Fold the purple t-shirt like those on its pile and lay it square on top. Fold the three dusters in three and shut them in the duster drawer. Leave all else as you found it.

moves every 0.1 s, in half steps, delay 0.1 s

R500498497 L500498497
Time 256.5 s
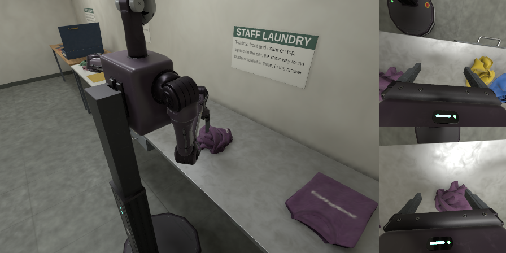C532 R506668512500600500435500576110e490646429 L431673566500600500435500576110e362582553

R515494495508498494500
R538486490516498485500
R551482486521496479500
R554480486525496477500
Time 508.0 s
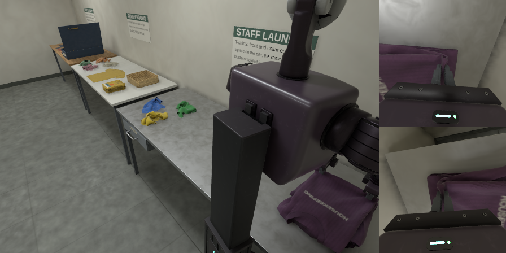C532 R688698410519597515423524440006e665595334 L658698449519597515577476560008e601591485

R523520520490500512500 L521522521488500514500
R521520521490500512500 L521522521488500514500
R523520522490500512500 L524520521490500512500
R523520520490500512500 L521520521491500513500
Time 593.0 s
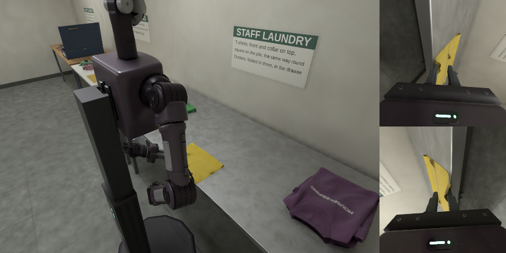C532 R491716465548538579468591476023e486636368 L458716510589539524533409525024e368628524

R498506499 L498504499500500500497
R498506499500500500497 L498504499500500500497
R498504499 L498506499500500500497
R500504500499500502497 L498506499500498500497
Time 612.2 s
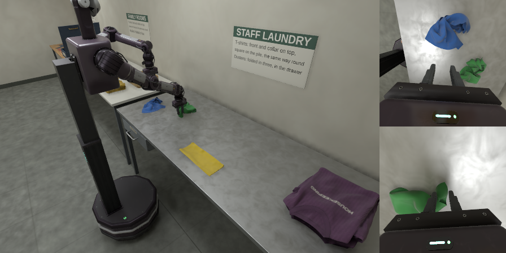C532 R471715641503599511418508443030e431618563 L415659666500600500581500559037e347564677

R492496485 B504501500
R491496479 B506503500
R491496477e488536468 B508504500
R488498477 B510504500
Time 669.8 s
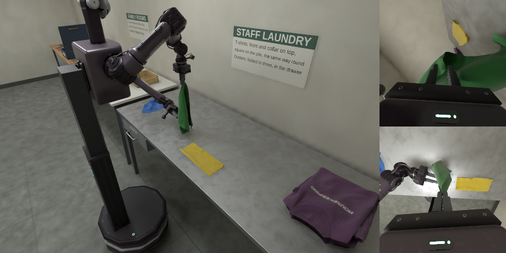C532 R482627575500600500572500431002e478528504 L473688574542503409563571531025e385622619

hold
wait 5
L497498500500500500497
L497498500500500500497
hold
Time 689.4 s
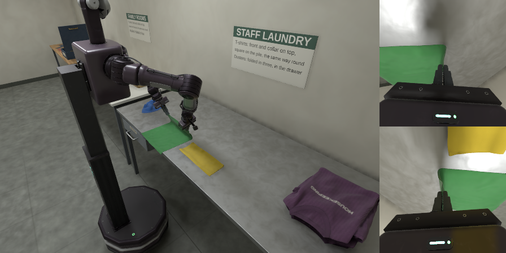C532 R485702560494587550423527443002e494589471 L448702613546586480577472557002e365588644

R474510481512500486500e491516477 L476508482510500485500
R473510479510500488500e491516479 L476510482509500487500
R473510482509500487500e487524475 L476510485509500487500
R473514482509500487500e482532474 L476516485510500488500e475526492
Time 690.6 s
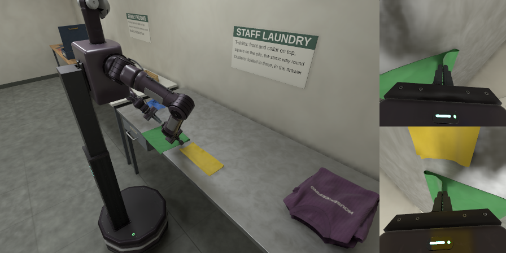C532 R469714549515573566435558451002e484607458 L434714603568573496565441548002e350605639

R485520490505500491500 L485518490505500494500
R491512492 L492510493504500495500
L497504497
hold
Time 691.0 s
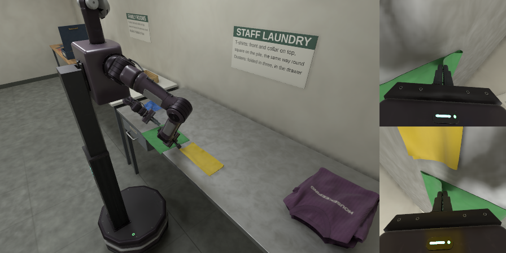C532 R467717547518571568437562453002e482610459 L432717602570571498563438547002e350608638

hold
R498498499500500500519 L498498499500500500519
hold
hold
L498498499
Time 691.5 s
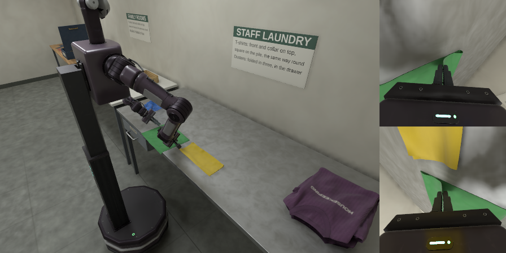C532 R467717547518571568437561452010e483610458 L432717602570571498563438547002e350608638

hold
hold
L498498499
hold
R497496497501500498508 L497496497501498498508
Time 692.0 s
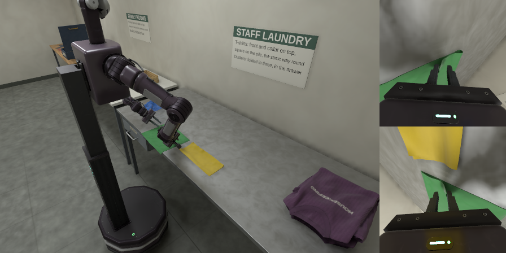C532 R467717547518571568437561452021e483610458 L432717602570571498563438547021e350608638

R489486488503502497500 L485486493503498497500
R481476476502504494500e488500468 L471476488504498498500
R478472470501504493500e486500464 L465472486505496497500e467494498
R475474471502504491519 L463474481507496495511e462504491
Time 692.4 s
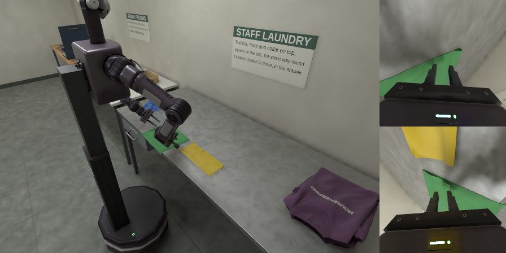C532 R464713544521570568438564454021e481610455 L428713601571570501562436546029e347607638

R464482474508504488500 L465484464511498491500
R450494478510502482500e466544494 L465492449516498485500
R445498479513504479500e451558495 L462498440517496483500
R443496477513504479500 L460498439517496483500e483564449
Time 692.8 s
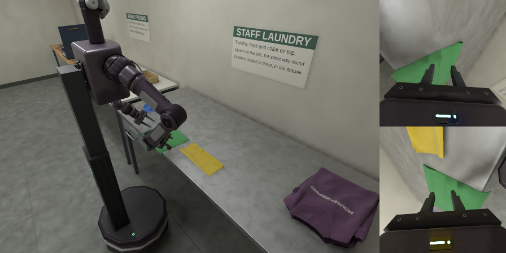C532 R454710539532562572445574460040e474618451 L419710591578562510554426541040e342615632

R441496476513504479500 L458496438516496482500e478566439
R441496476513504479500e431554491 L458496438516496482500e478562434
R443496477513504479500e419550478 L461496438517496483500e472558426
R446500477511504481500e416544478 L462500440517494483500e464552419
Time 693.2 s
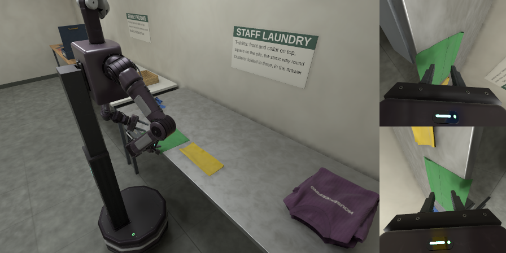C532 R443710534541552575455583467040e464627451 L411710579584551517544417533040e337625622

R460522482512502484500e418538488 L469520460513496485500e466542420
R475546486512502486500e419536496 L479540479512498486500e472534426
R484558488510502488500e415534504 L485550487510500488500e479532424
R485556490508500488500e417530508 L486550488508500488500e484528423
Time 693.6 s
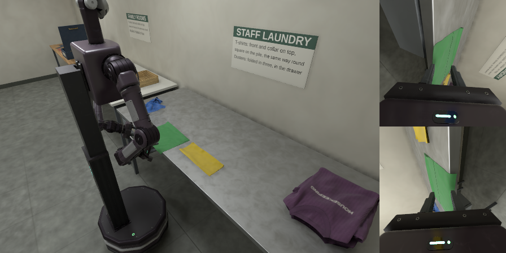C532 R435716531548539578466591476040e446635448 L405715571589539524534409525040e330635605

R491536492504500493500e447516507 L490530494505500494500e492516451
L495510496
L500502500500500500500
R500500500
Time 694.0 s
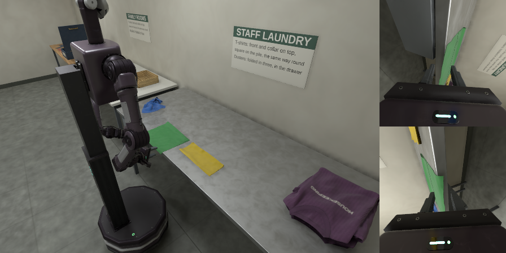C532 R433722530550535579470593478040e434640450 L403721570590535525530407522040e328639595

hold
hold
hold
L500500500
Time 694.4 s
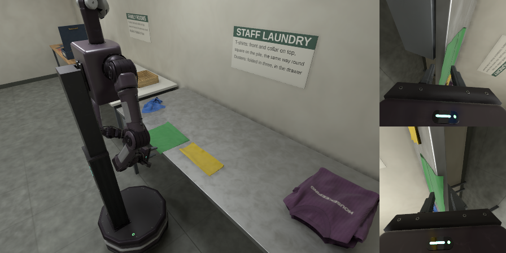C532 R433722530550535579470593478040e434639450 L403721570590535525530407523040e328639595

hold
L502500501
hold
hold
hold
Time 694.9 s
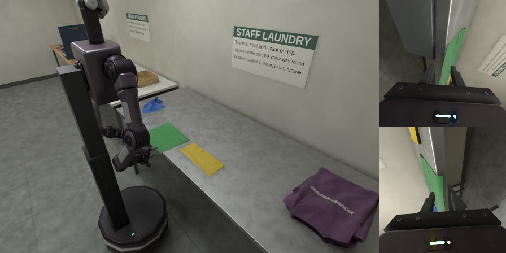C532 R433722530550535579470593478040e434639450 L403721570590535525530407523040e328639595

R507500504 L506498505
R515500510 L512498510e495496506
R518500513e502498494 L515498513e492496506
R516500512e499496492 L515498513e496496507
R515500510500498500500 L515498513e501496508
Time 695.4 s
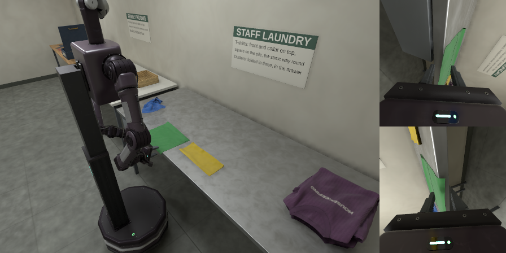C532 R436723531550535579470593478040e435639449 L406721572590535525530407523040e327638596

R514498512500498500496 L512498510500502500496
R508494507 L508494507
R503490500 L503492503
R498488496 L500490500
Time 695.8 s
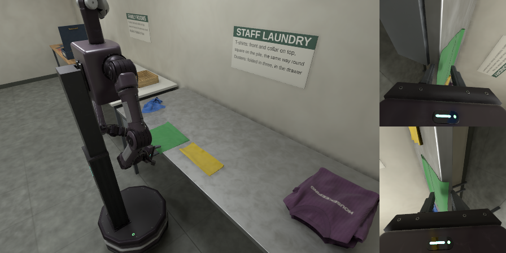C532 R439722534549535580470593478040e437639449 L408720574590535524530407522040e327638598

R495488496 L502488501500498500497e492496501
R495490496501500498497 L500492500500500500500e492494501
R495490496 L500492500500500500496
R494492498500500500497 L500494500
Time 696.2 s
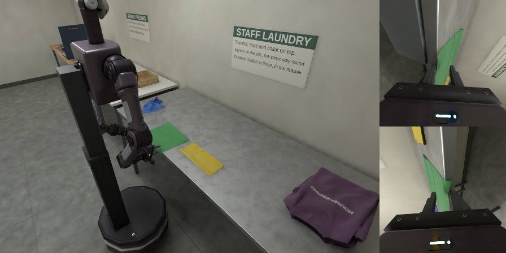C532 R438720533549535580470593478033e437638447 L408719574590535524530407523030e326636598

R496492499 L500496500500500500496
R497492497499500502496e499496489 L498496499
R497492497 L498494499499500502500
R498492499 L498494499
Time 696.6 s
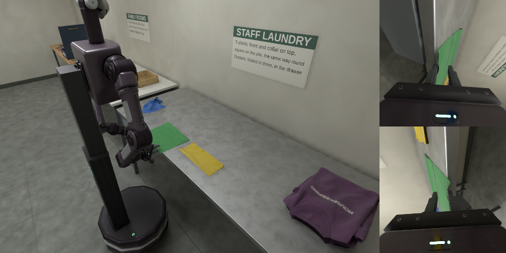C532 R438718532549536579470593477026e438637446 L408717574590535524530407523026e326636599

R500490500499500502496 L498494499500500503496
R503494500 L502496501
R506498502499500502500 L506498502497500503500
R506498505497500503500 L507500504
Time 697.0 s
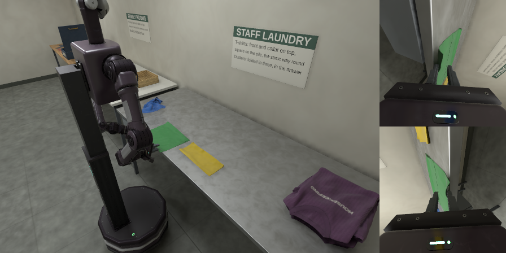C532 R438716532549537579469592477022e439636445 L408716575590537525532408523022e325635600

R505498504 L506500505499500502500
R505498504499500502500 L503500505499500502500
R505498504499500502500 L505500504497500503500
R503498503499500502500
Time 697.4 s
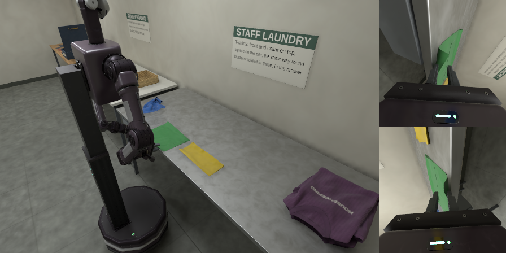C532 R439716533548539579467591475022e440635444 L410716576589539524533409525022e325635602

L500498500
L498498499
hold
R500500500499500502503 L498500499499500502500
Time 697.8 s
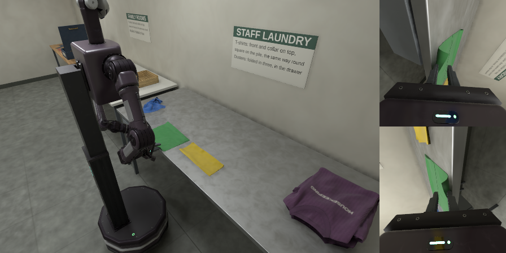C532 R440716534548540578466591475022e441635444 L410716576589540524534409525022e325634602

R500502500491502511500 L500500500494500510500
R503502500484504518500 L502500501487498521500
R502502501480504523500 L503500503483496525500
R502502501479504524500 L504500501483496525500
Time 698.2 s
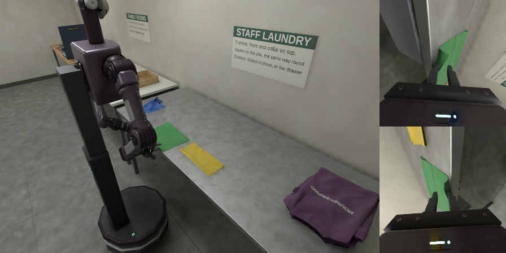C532 R440717534545550574457585468025e444633442 L411717576584551522543415532022e325632606

R502500501480502523500 L501500498483498525500
R500500500479502521497 L501500498483498525500
R500504500476504522500 L500504500485496527500
R500506500476504522500 L499506502486496528500
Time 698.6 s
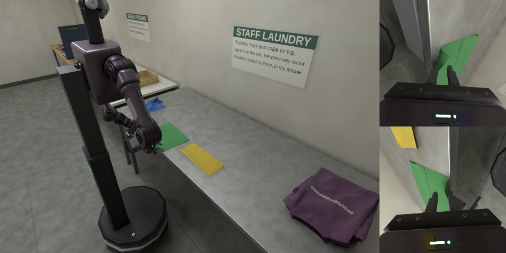C532 R440717534536568563443570457025e450628440 L411717576571568517557430542022e324627613

R500506500477504520500 L499506502486496528500
R501506498476504519500 L499504502486496528500
R500504497475504520500 L500504500486496528500
R498504499476504522500 L497504500486498528500
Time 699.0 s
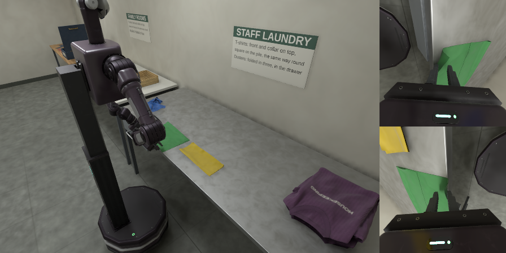C532 R441719534526583548432552448022e455626439 L411718577554583511569448551022e325624617

R498504499476504522500 L497504500486498528500
R501504498477504517500 L497504500486496528500
R500500497485502511500e509500508 L497500500493498518500
hold
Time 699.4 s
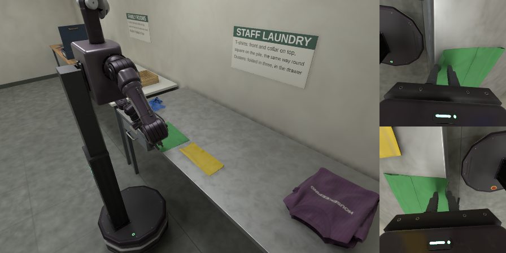C532 R441720534515593533424532444022e457625441 L411719577536593505576468556022e327623619

R497500497 L497500497499500502500
hold
hold
hold
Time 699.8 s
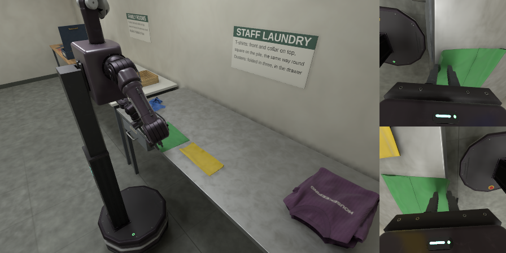C532 R441720534514594532424531443022e458625441 L411719577535594504577469556022e327623619

R500500500500500500497 L500500497500500500497
R498500499499500502500 L498500499500500500497
R498500499499500502497 L497502497499500502497
R497500497 L497502497499500502497
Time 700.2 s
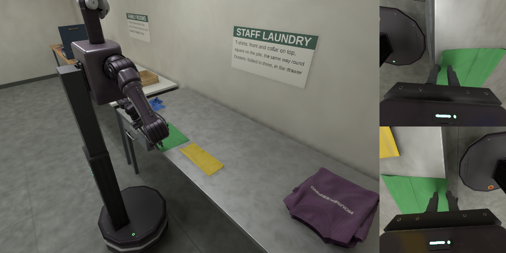C532 R441720534513594532423530443022e458625441 L411720577535594504577470557019e327623619

R497502497499500502497 L497500497499500502497
L497500497
R498500499499500502497 L497500497500500500497
R497500497 L497502497499500502500
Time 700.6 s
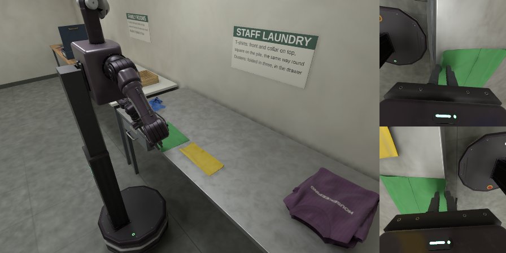C532 R441720534512594531423529443013e458625441 L411720577534594503577471557013e327624619

R497500500500500500497 L498502499499500502497
R497502500499500502500 L498500499
R498500499499500502497 L498500499500500500497
Le506500505
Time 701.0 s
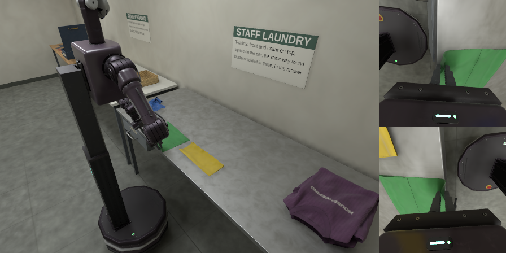C532 R440720534511595530423527443004e458625442 L410720576533594502577472557005e327624619

R498500499500500500497 L498498499500500500497
R498500499 L498498499
hold
hold
hold
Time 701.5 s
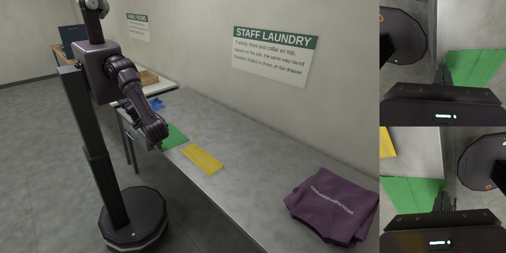C532 R440720534511595530423527442002e458625441 L410720576533594502577472557002e328624620

R498500499501500498506 L498500499500500500506
hold
R498498499500500500500
L498498499
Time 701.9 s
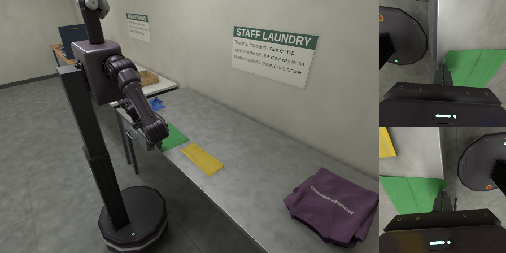C532 R440721534512595530423528443002e458625441 L410720576533594502577472557002e328624620

hold
hold
R498500499
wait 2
R503482503503500497500 L505482504503498497500
R509464505505500494500 L512464508507498495500
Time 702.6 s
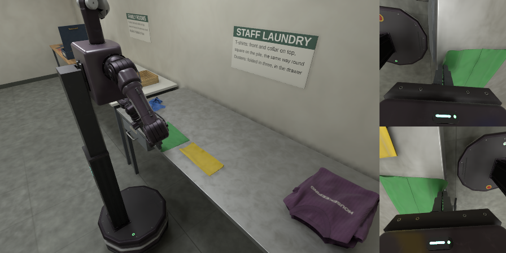C532 R440720534512595530423528443002e458625441 L410720576533594502577472557002e328624620

R513456506507500492500 L513456509507500495500
R512458508505500494500 L512458510505500494500
R515464510501500498500 L518464513500500497500
R519470514499500504500 L519470514496500502500
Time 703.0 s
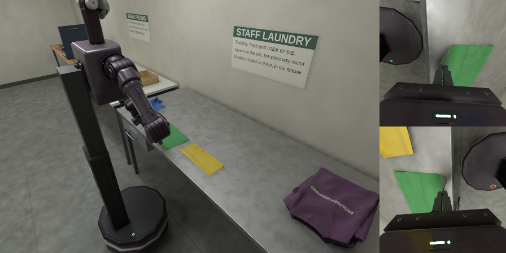C532 R443711536516593534424533444002e460622439 L414711579537593506576467556002e327621622

R521472515499498507500 L521472515493502505500
R521472515498498509500 L521474515493502505500
R521472515498500509500 L522472514493500505500
R521474515496500507500 L522474514493500505500
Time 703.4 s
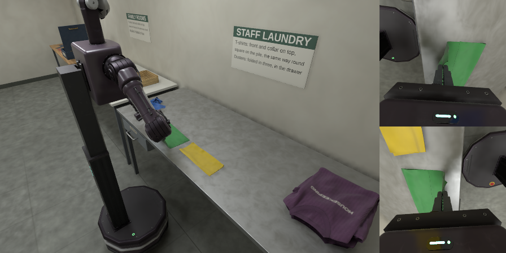C532 R448705539511594533423529443002e461621439 L419705582534594501577472557002e328621622

R523480517495498512500 L524480515489502506500
R527486518493498515500 L527486521487502510500
R530488520491500519500 L530488523485500514500
R530488520491500519500 L529490522485500514500
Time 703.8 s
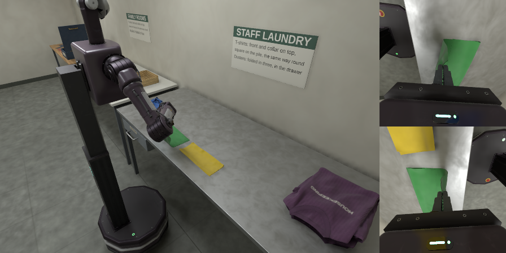C532 R454701543502595530421520442002e462625444 L425701586528596493579481559002e333624622

R530488520491498516500 L527488521485502514500
R528490519491498516500 L527488521484502513500
R526498519489500519500e531498559 L528498519485500514500e564496515
R527506521489500519500e540490564 L528508519484500515500e570488520
